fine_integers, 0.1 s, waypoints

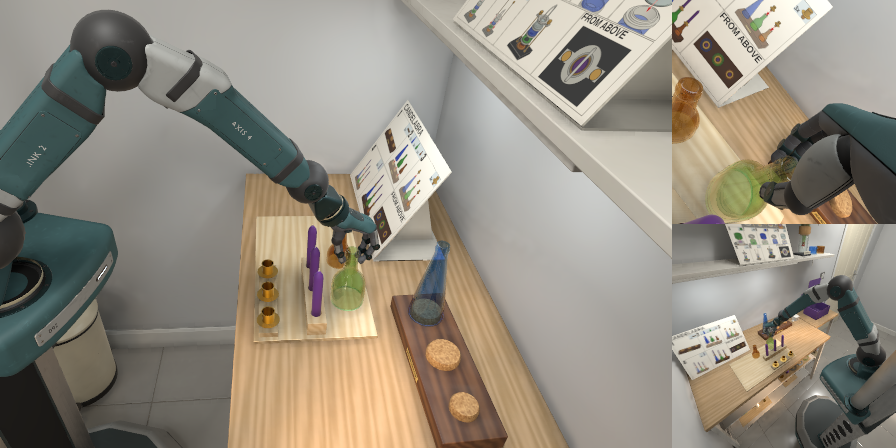R 582 318 145, -1 0 -100, 87 50 -1, 23, tips 15 25 124, 22 63 125, 4 63 125. Base. Camera 634 -458 793, -10 80 -59, 98 17 7
58229,31813,14530,-15730,-27151,73,2261,1517,2525,12403,2168,6252,12502,437,6319,12487,0,0,0

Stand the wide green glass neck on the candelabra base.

59717,30584,17110,-15812,-27140,-10,755,1620,3739,12096,2068,5505,12288,425,5923,12353,7,0,1
